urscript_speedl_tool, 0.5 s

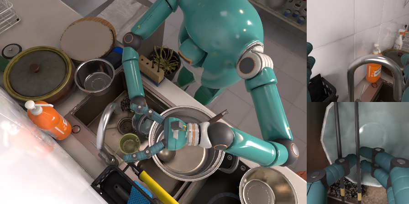R -12 1134 443, 10 99 13, -40 16 -90, 1, tips 0 -9 145, 12 10 147, -12 9 147. L -36 577 180, -100 7 6, 6 3 100, 126, tips 0 75 145, 12 -74 147, -12 -74 147. Base. Camera 1228, 3 91 42, 100 -4 0

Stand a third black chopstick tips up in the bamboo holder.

speedl(in_tool([0.000, -0.005, -0.030, 0.00, 0.00, 0.00]), a=5) # right
rq_move(254) # right
set_thumb([0.000, 0.000, 0.000]) # right
set_index([0.000, -0.003, -0.001]) # right
set_middle([0.000, -0.002, 0.000]) # right
speedl(in_tool([0.000, 0.000, 0.000, 0.00, 0.00, 0.00]), a=5) # left
rq_move(0) # left
set_thumb([0.000, 0.000, 0.000]) # left
set_index([0.000, 0.000, 0.000]) # left
set_middle([0.000, 0.000, 0.000]) # left
set_base([0.000, 0.000, 0.000])
